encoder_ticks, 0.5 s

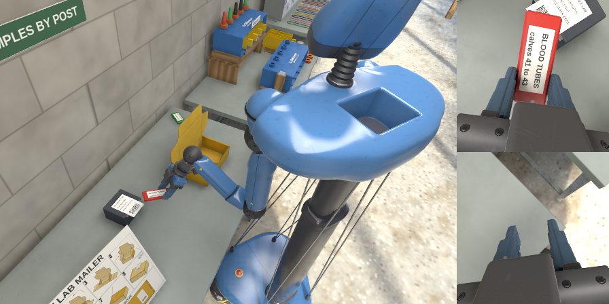R joints 3 -1 125 1 -99 -2, 488 -230 151, 42 0 -91, 0 -100 0, 40. L joints 31 -11 133 -25 -98 43, 320 467 153, 10 54 -84, 99 -13 3, 44. Torso joints 704. Base. Camera -456 745 1207, 57 -43 -70, -53 -85 9
2077,2038,3474,2061,916,2025,40,2400,1920,3560,1768,937,2540,44,704,0,0,2048

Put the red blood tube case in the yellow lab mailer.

2078,2038,3473,2061,916,2024,40,2062,1860,3593,1722,862,2663,41,704,0,0,2048
